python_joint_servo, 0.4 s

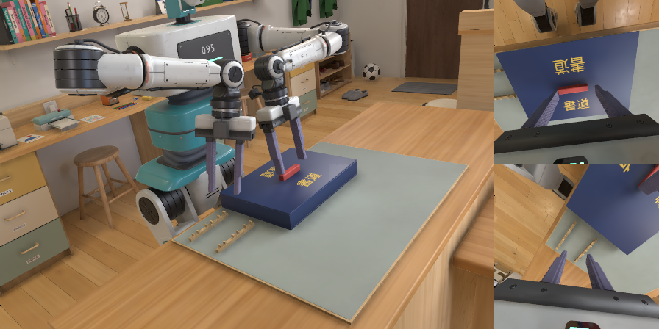R joints 108 42 -111 124 -86 89 -40, 360 -218 124, 0 -24 -97, 88 47 -12, 49. L joints 86 19 -93 115 76 -88 -83, 375 22 89, 15 0 -99, -1 100 0, 92. Torso joints 357. Base. Camera 1000 -792 554, -64 66 -41, 75 65 -14
right.servo_j([1.884, 0.738, -1.940, 2.162, -1.508, 1.560, -0.700])
right.gripper.move(0.049)
left.servo_j([1.506, 0.327, -1.628, 2.002, 1.334, -1.542, -1.451])
left.gripper.move(0.092)
torso.move(0.357)
base.move(0.000, 0.000, 0.000)

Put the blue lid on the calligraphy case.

left.servo_j([1.547, 0.575, -1.570, 2.106, 1.438, -1.570, -1.604])
